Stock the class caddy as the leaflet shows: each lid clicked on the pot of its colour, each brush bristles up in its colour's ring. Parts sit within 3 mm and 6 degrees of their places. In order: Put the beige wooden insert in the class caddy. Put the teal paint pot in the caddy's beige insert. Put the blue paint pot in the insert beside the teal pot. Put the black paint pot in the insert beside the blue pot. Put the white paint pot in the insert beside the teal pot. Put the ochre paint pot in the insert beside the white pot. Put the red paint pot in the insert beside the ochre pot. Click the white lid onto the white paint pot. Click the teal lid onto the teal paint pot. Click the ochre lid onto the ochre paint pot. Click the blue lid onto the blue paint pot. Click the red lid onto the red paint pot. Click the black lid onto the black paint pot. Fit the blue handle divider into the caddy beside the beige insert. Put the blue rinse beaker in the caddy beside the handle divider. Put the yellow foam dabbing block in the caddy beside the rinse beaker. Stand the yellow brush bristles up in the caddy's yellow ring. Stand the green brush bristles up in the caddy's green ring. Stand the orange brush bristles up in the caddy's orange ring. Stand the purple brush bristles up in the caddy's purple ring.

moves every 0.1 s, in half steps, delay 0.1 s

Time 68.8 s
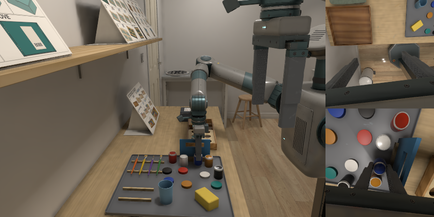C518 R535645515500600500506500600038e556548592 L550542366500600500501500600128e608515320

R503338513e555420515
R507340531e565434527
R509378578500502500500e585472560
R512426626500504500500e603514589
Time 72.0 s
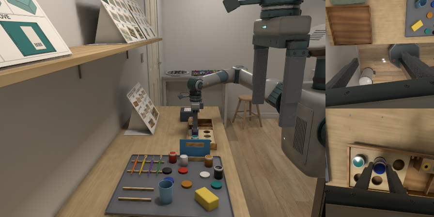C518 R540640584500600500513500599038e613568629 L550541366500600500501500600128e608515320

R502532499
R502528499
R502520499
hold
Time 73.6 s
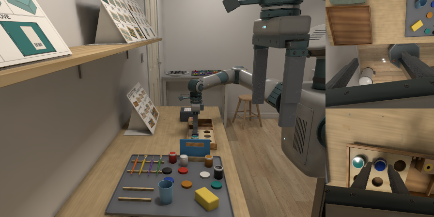C518 R540640583499600501513500599047e613569629 L550541367500600500501500600128e608515320

R510392397
R513418366499496498503
R515446347e402424455
R516470335499496498500e390420443
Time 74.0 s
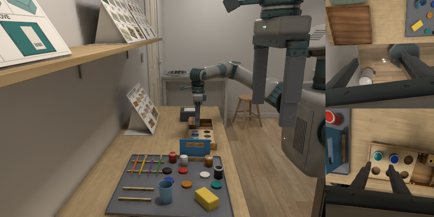C518 R541623566499600500511500599050e605561626 L550541366500600500501500600128e608515320

R520486330499496498500e380420430
R520494327e371426416
R521498329499496498500e368426400
R523500328499496498503e367432386
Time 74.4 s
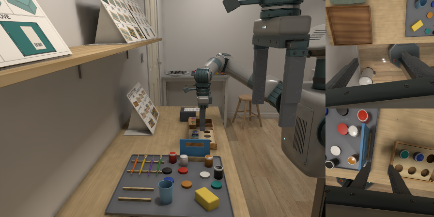C518 R544620539499600501509499600050e586548615 L550541366500600500501500600128e608515320

R526502328e370436371
R530502327497496500500e377442360
R534502329e386446348
R538522343e397464349
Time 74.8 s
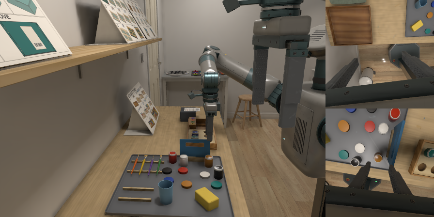C518 R548620511499600502507499600053e564536594 L550542366500600500501500600128e608515320

R536554369496498498500e405494363
R530578407
R520582445
R511566476
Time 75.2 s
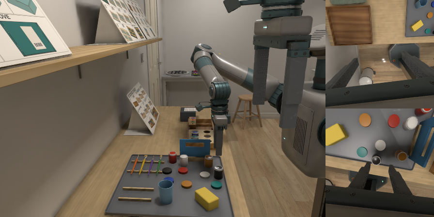C518 R553628490500600501506499600053e548532571 L550542366500600500501500600128e608515320

R507540492
hold
hold
hold
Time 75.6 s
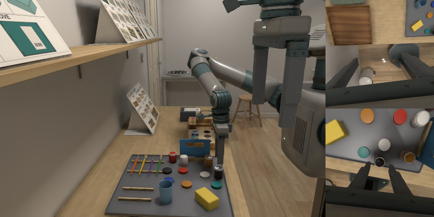C518 R554635488500600500506500600053e544537566 L550541366500600500501500600128e608515320

hold
hold
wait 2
R501500504
hold
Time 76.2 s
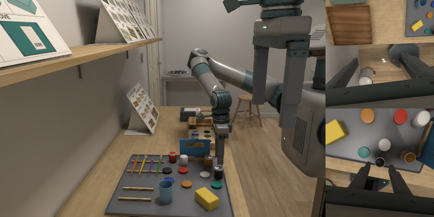C518 R554635488500600500506500600053e543537566 L550542366500600500501500600128e608515320

hold
hold
hold
R503518500
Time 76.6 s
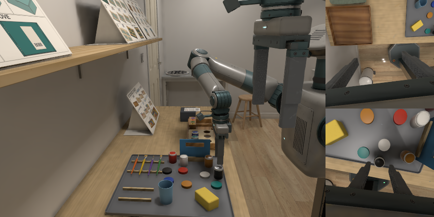C518 R554636488500600500506500600053e544537567 L550542366500600500501500600128e608515320

R502540499501498502500
R503558500
R501562502e477542485
R501552502498500501500e484536490
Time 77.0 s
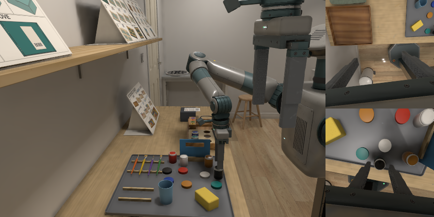C518 R554642488500600501505499600053e541541565 L550542366500600500501500600128e608515320

R501538502
hold
R503508500500500500460
R503502500500500500460
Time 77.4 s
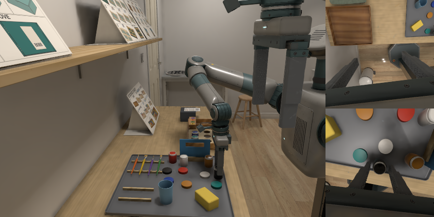C518 R554648488500600500505500600053e539546564 L550542366500600500501500600128e608515320

R501500502500500500460
R501500502500500500490
R501494502500500500490
R501472502500500500490
R501438504
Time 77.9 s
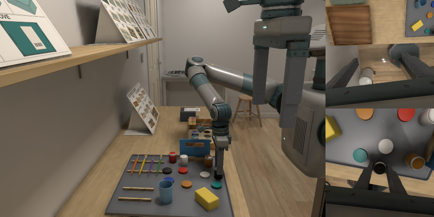C518 R554648488500600500505500600038e539546564 L550542366500600500501500600128e608515320

R501396507
R500362516e558412540
R492344532e577410561
R484348557500502500500e589428582
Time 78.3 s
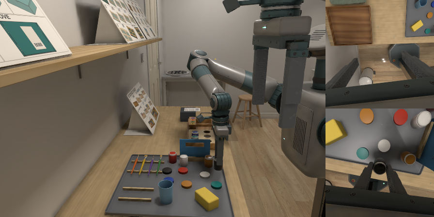C518 R553635489499600500505500600038e544537567 L550542366500600500501500600128e608515320

R474384595e593472612
R466428633e596514636
R466468661500502500500e604546648
R471490675502504499500e611562644
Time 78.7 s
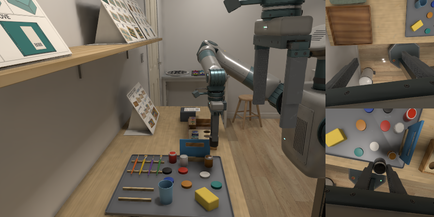C518 R549614502499600500506500600038e560529585 L550542366500600500501500600128e608515320

R479498678e618572636
R486500681503504500500e623576621
R491500680e626580609
R492500681503504500500e624584593
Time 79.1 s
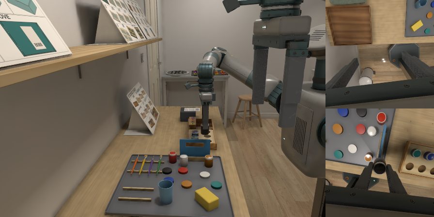C518 R544612530500600499508501600038e579540609 L550541366500600500501500600128e608515320

R495502681e621580577
R496504680503504500500e614576562
R498510679
R500522675503504500500
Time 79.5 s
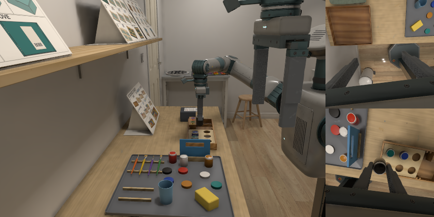C518 R543612560500600499509501600038e600554623 L550541366500600500501500600128e608515320

R499540668
R499562655
R500588628504502499500
R499606598
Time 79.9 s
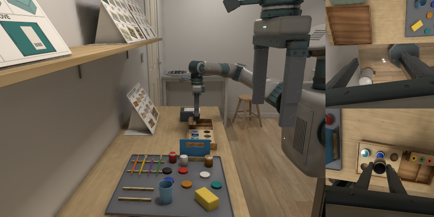C518 R542618587500600498511502599038e615566629 L550541366500600500501500600128e608515320

R501606561
R501590533
R503560513
hold
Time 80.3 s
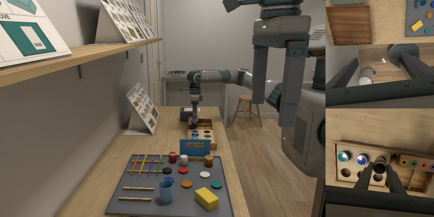C518 R542634600500600499512500599038e621573630 L550541367500600500501500600128e608515320

hold
hold
hold
hold
hold
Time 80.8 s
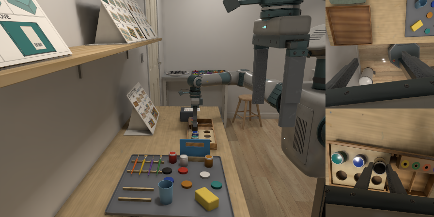C518 R542638601500600500511500599038e621574630 L550541367500600500501500600128e608515320

R500496497
hold
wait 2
R506500498500502503500
R509504498
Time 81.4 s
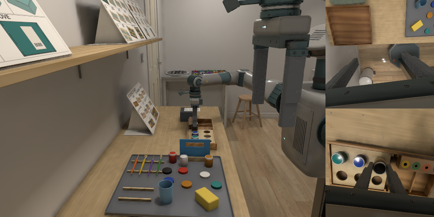C518 R542638600500600500512500599038e621574630 L550541367500600500501500600128e608515320

R507512499
R504518499
R503526497
R502530499
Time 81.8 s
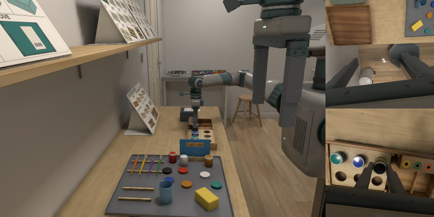C518 R542641600499600500512500599038e623575631 L550541367500600500501500600128e608515320

R502532499
R503528500
R503520500
hold
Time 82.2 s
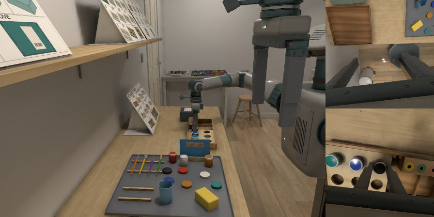C518 R542646600499600500512500599038e623576631 L550541367500600500501500600128e608515320

hold
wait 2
R502502499500500500510
R502502499500500500508
hold
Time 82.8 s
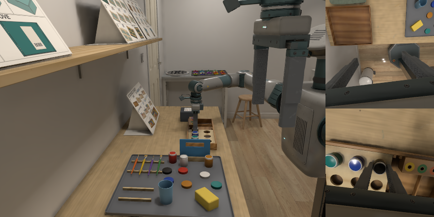C518 R542647600499600500512500599043e622576631 L550541366500600500501500600128e608515320

hold
R502482499
R502456499
R498420488
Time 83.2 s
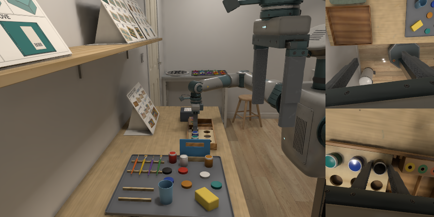C518 R542647600499600500512500599046e622576631 L550541367500600500501500600128e608515320

R494386474
R486370444e457450491
R477374411500498500500
R467392380
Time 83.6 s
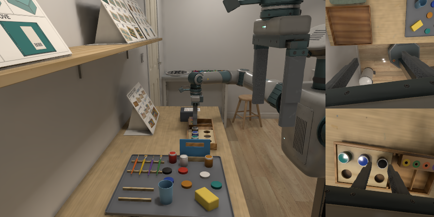C518 R541631597498600500512500599046e620572630 L550541367500600500501500600128e608515320

R461418356502496499500
R457446345500496497503e381410454
R456470337499496498500e374416442
R454484334499496498500e371422432
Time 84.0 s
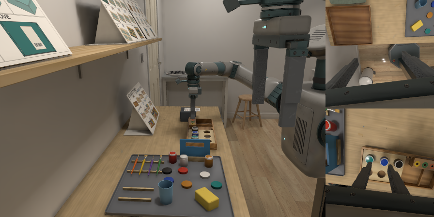C518 R535616575499600501511499599049e603559625 L550541366500600500501500600128e608515320

R455494333497496500500e369432420
R455500333497496500500e369440410
R455506336497496500500e373448402
R455514339497496500500
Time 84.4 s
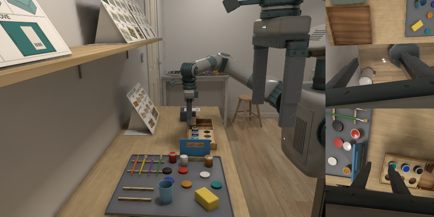C518 R527614548500600501509499600049e582546613 L550541366500600500501500600128e608515320

R457524345497496500500
R463546368
R474580408
R486598447e445538460
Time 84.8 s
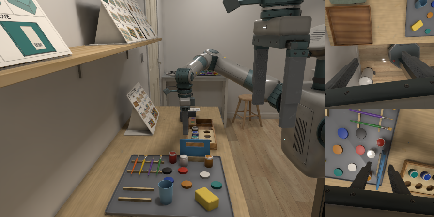C518 R520618523501600501506499600049e562541595 L550542366500600500501500600128e608515320

R495596478497498503500
R499572493
R502542499
hold
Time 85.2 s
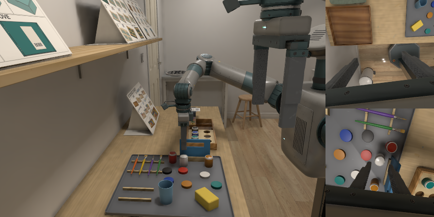C518 R518633516500600500506500600049e555546590 L550542366500600500501500600128e608515320

hold
R501500502500500500500
hold
R501502502
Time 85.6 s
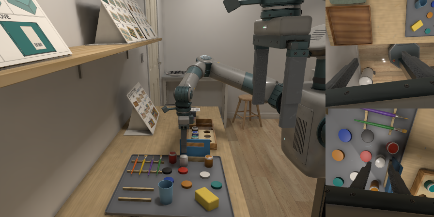C518 R518635516500600500505500600049e554548590 L550542366500600500501500600128e608515320

R501518504
R501540504
R501558504
R501564502
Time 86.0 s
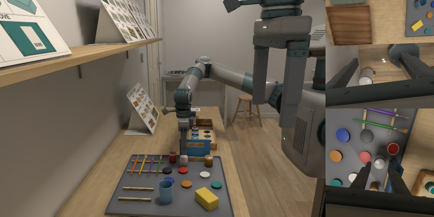C518 R518639516500600500505500600049e554549590 L550542366500600500501500600128e608515320

R501552502
R503538500
R503520500
R503510500500500500460
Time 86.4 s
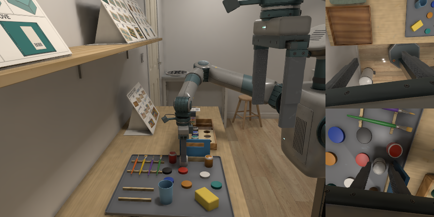C518 R518648516500600500505500600049e552555590 L550542366500600500501500600128e608515320

R501502502500502500460
R501500502500502500461
hold
R501494502
R501470502e504482499
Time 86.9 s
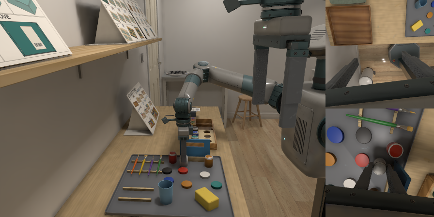C518 R518649516500600500506500600038e552555590 L550542366500600500501500600128e608515320

R501436502e510460497
R502392499
R504360502
R512340511
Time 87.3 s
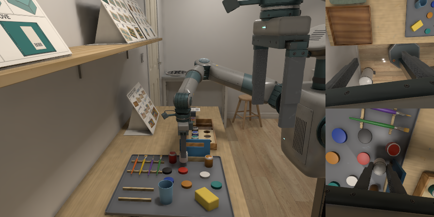C518 R518640516500600500506500600038e554550590 L550542366500600500501500600128e608515320

R524342530e553430521
R551374564500502500500e578450553
R579414598500504500500
R600452627
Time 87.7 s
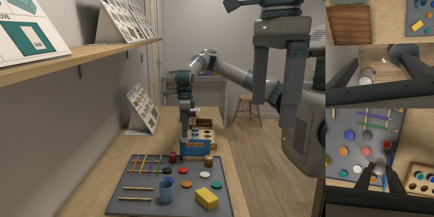C518 R521615520500600500507500600038e562539594 L550542366500600500501500600128e608515320

R610478640500506497500
R611500641
R610520637502506499500e647576600
R602548626502506499500e640590585
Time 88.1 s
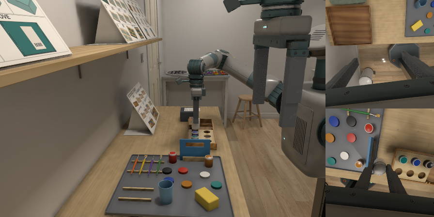C518 R537609542499600499509501600038e584544613 L550541366500600500501500600128e608515320

R590576612e630598570
R572606586
R552622561502502499500
R530616535502502499500
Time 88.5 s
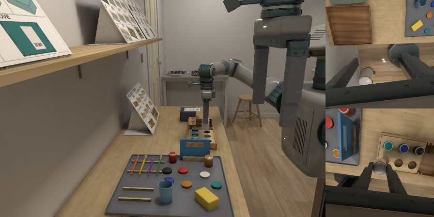C518 R552620561499600499512501599038e607560626 L550541366500600500501500600128e608515320

R515594516
R508558507
R504528502
hold
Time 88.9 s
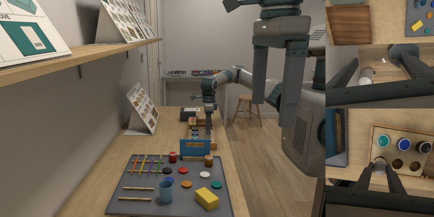C518 R556637566500600500513500599038e612568629 L550541366500600500501500600128e608515320

hold
hold
R502500499
R502502496
R502510496
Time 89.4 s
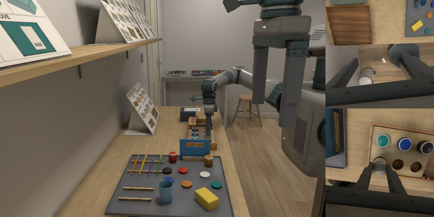C518 R556638566500600500513500599038e613569629 L550541366500600500501500600128e608515320

R502518499
R502526499
R503530500
R502530499500500503500
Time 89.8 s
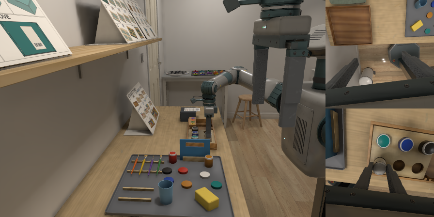C518 R556641565500600500513500599038e612569629 L550541366500600500501500600128e608515320

R502528499
R502520499
hold
hold
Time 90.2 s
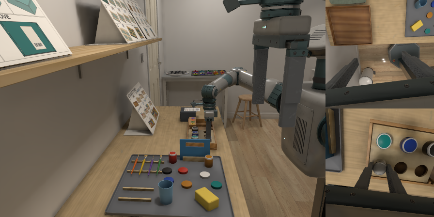C518 R556646565499600500513500599038e612571629 L550541366500600500501500600128e608515320

hold
R503500500500500500510
R503500500500500500509
R503496500
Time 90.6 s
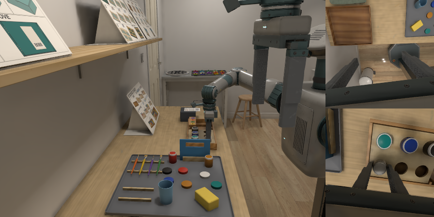C518 R556647565499600500513500599048e612571629 L550541366500600500501500600128e608515320

R502474499
R502444499
R498406494500502500500e493468495
R495378484500506500500e482448491
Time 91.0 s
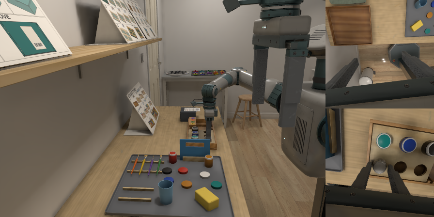C518 R556643565499600500513500599047e612570629 L550541366500600500501500600128e608515320

R486366457500514500500e450430479
R478376428502524499503e420412467
R467412393500538497500e385398446
R461452365500548497500e361396427
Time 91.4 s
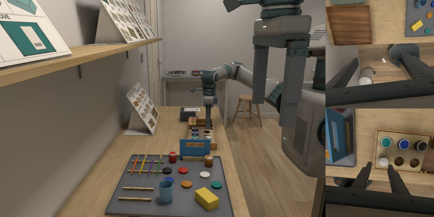C518 R554623560499600500519500598050e607561626 L550541367500600500501500600128e608515320

R464480347499554498500e354400407
R473496339500554500503e353410395
R489506337498554501500e363420384
R501520345497552500500e373436381
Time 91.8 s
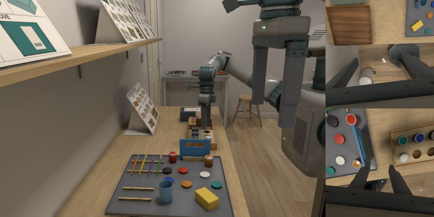C518 R547617537500600501546499589053e583543612 L550542366500600500501500600128e608515320

R507552378497540500500e394472403
R507584420497526500500e414510431
R506594459e439536462
R503584485496506501500e461542483
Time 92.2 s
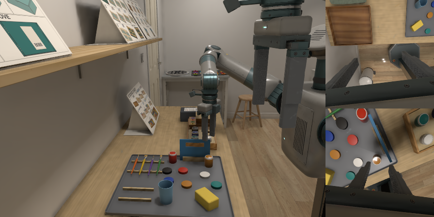C518 R547624515500600501567499575053e564536595 L550542366500600500501500600128e608515320

R505554496e481530495
Re493516501
hold
hold
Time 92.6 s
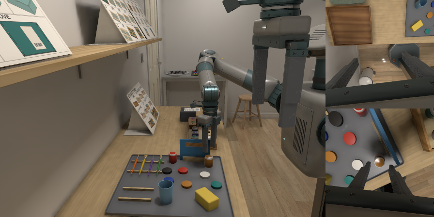C518 R548635513500600500569500573053e559541592 L550541366500600500501500600128e608515320

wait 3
R501498502
hold
R501500504
hold
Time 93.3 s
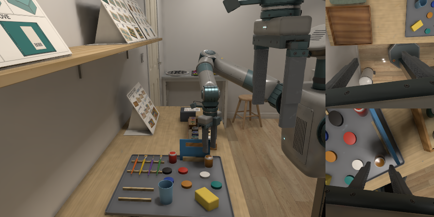C518 R548635513500600500569500573053e560541593 L550542366500600500501500600128e608515320

hold
hold
hold
R502518499
R503540497503500500500
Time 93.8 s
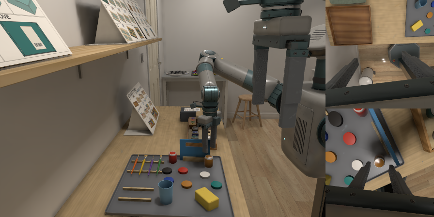C518 R548636513500600500569500573053e560541593 L550542366500600500501500600128e608515320

R503558497
R502562499
R501552502
R501538502
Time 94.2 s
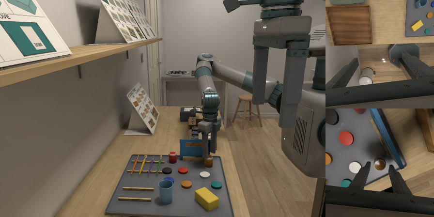C518 R548643513500600501569499573053e556546591 L550542366500600500501500600128e608515320

R501520502498500501500
R503508500498500501460
R503502500498500501460
R503500500500500500460
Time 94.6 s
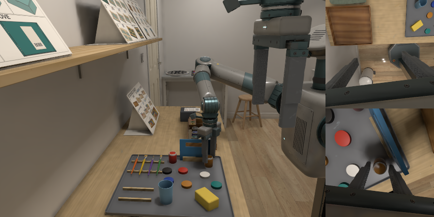C518 R548648513500600501569500573048e554550591 L550541366500600500501500600128e608515320

R501500502500500500490
R501496502500500500490
R501472502500500500490
R503438500e519458505
R503394500e535432505
